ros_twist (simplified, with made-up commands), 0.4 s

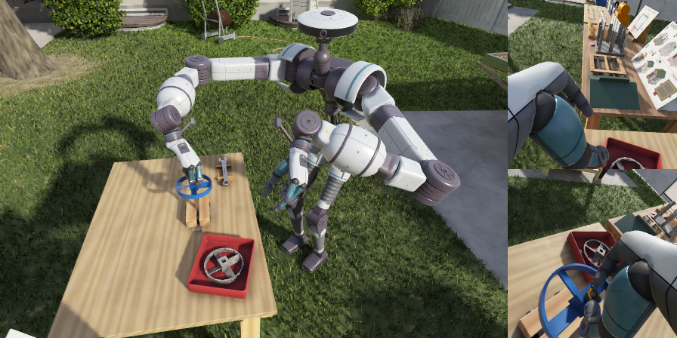R 788 5 1062, 1 0 -100, 5 100 0, 13, tips 24 34 133, 26 82 135, 9 54 92. L 702 367 1176, 61 -19 -77, -29 -96 1, 34, tips 22 -21 153, 21 -95 154, 9 -54 93. Base. Camera 1174 859 1786, -51 -63 -59, -78 62 1

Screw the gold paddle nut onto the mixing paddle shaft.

right_twist: {linear: {x: -0.006, y: 0.003, z: -0.003}, angular: {x: -0.01, y: 0.00, z: 1.88}}
right_gripper: {position: 0.014}
right_thumb: {thumb_x: 0.000, thumb_y: 0.000, thumb_z: 0.000}
right_index: {index_x: 0.000, index_y: 0.000, index_z: 0.000}
right_middle: {middle_x: 0.000, middle_y: 0.000, middle_z: 0.000}
left_twist: {linear: {x: 0.000, y: 0.000, z: 0.000}, angular: {x: 0.00, y: 0.00, z: 0.00}}
left_gripper: {position: 0.034}
left_thumb: {thumb_x: 0.000, thumb_y: 0.000, thumb_z: 0.000}
left_index: {index_x: 0.000, index_y: 0.000, index_z: 0.000}
left_middle: {middle_x: 0.000, middle_y: 0.000, middle_z: 0.000}
cmd_vel: {linear: {x: 0.000, y: 0.000}, angular: {z: 0.000}}
